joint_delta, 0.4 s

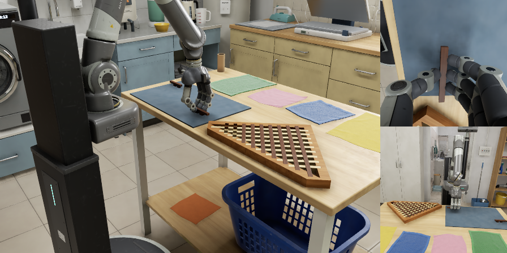R joints 3 15 -7 130 -6 36 -12, 469 -62 46, 7 -1 -100, 99 -16 7, 8, tips 0 -17 175, 30 14 178, 0 14 178, -30 14 178. Torso joints 753. Base. Camera -572 -1050 612, 65 64 -42, 70 -72 -2

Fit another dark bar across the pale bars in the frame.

R534460465488482561494492t500512495i500494497m500494498r500493497 B500500500
